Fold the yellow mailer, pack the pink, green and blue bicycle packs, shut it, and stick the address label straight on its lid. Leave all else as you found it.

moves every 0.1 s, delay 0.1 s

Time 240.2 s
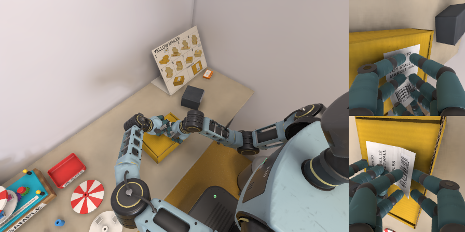C553 R502678356466591526571542444009t519487631i519513630m481513631r481487631e586668340 L490679369548574548552433552005t519511631i519490630m481490631r481511631e476618270

Ri500501501 Lm500478505
Ri500499501 Li500475505m500478505
R498501501
R498501501 Lm500477505
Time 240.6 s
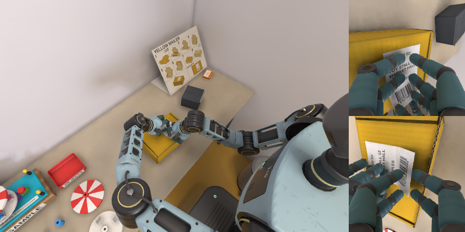C553 R503677355467591526571542444011t519487631i519515631m481513631r481487631e586668340 L490679369548574548552432552005t519511631i519490631m481490631r481511631e476618270

R498501501
R499501501i500499500
Li500474505
hold
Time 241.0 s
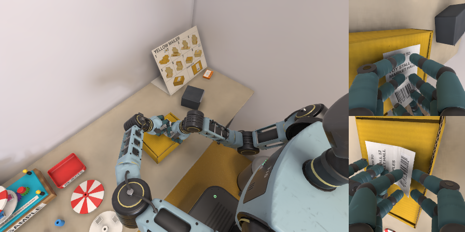C553 R502678355467591526571542444010t519487631i519514631m481513631r481487631e585668340 L490679369548574548552432552005t519511631i519490631m481490631r481511631e476618271

hold
R502500498 Lm500476505
R505499495501500500500
R507498493501500501500
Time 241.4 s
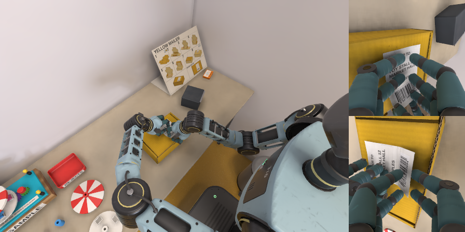C553 R502678355467591526571542444010t519487631i519513631m481513631r481487631e585668340 L490679369548574548552432552005t519511631i519490631m481490631r481511631e476618271

R507498493
R505499496 Li500473505
hold
hold
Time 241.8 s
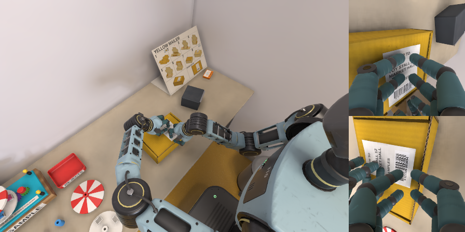C553 R505677353466590527570544444010t519487631i519513631m481513631r481487631e587669339 L490679369548574548552432552006t519511631i519489631m481490631r481511631e476618271

hold
Rt500496500i500504500m500503500r500497500 L499500497i500473505
R500499501501501501500 L496491493499499501500m500476504
R503491506504504505500i500503500m500503500r500497500 L491489483498496502500
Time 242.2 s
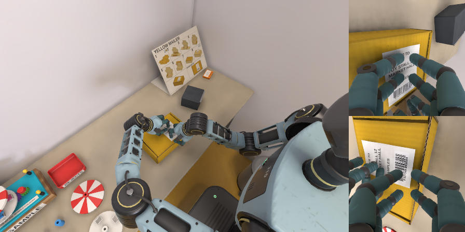C553 R505677353466590527571544444013t519485631i519515631m481514631r481486631e587669339 L490678369548574548552433552009t519511631i519486632m481486632r481511631e476618270

R505483512508508509500 L485491471497493502500i500479503
R501481518510509511500e507502504 L483496463496492503500i500487502m500491501
R493485524510507511500 L482499462496491503500i500493501m500500501
R480492532509504510500 L485505469496493502500i500499500m500507499
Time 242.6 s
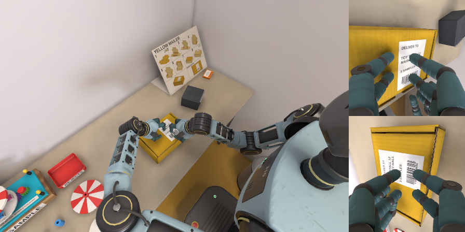C553 R505672358460583538561555443017t519483631i519517631m481517631r481483631e589670340 L484675360541577549550436558023t519511631i519472636m481470635r481511631e471613261

R469498539508502509500 L490510478497495501500i500502499m500515497
R465504540506501507500 L495515488i500505499m500516496
R468509536504500505500 L499518495i500504499m500513497
R476514526e491494506 L501515498i500501500
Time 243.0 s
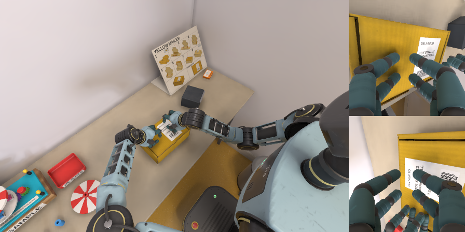C553 R495671371454576546554565447017t519483631i519517631m481517631r481483631e587668345 L480678353537579550548438563011t519511631i519484633m481484632r481511631e469611253

R484517517 Li500497501
R492519510 L503507501
R498520505
R501515502 Li500491504m500497501
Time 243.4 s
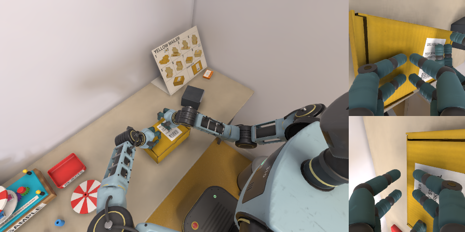C553 R489677377453575547553567448017t519483631i519517631m481517631r481483631e585666347 L479680352537579549548438563003t519511631i519492629m481492630r481511631e469612253

R502508499 Li500490504
R507505495 Li500489504m500496501
R513504489i500505502m500505502
R519503484i500506503m500507502 Li500488505m500495502
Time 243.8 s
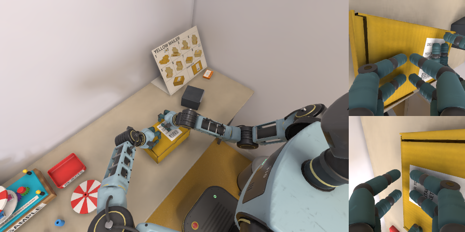C553 R490679376452574547553567448013t519483631i519512629m481511629r481483631e587667346 L479680352537579549547438563003t519511631i519492629m481492630r481511631e469612253

R521503482i500508503m500509503 Li500487505m500494502
R521503481i500509503m500509503 Li500486505
R521503481500500499500i500510503m500510503 Li500486505m500494502
R521504481i500510503m500511503e515507490 Li500485505
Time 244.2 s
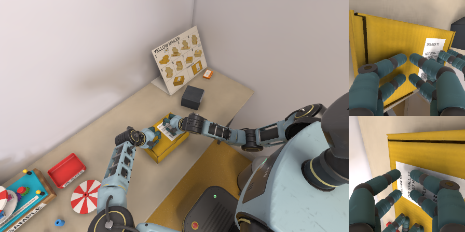C553 R496679370452574547553567448013t519483631i519512630m481512630r481483631e592670344 L480680352537579550548438563003t519511631i519492630m481491630r481511631e469612253

R521504481i500511503m500511503e516507489 Lm500493503
R521504482m500512503 Li500484505
R520504483i500512503 Lm500493503
R514504488m500513503 Li500483505
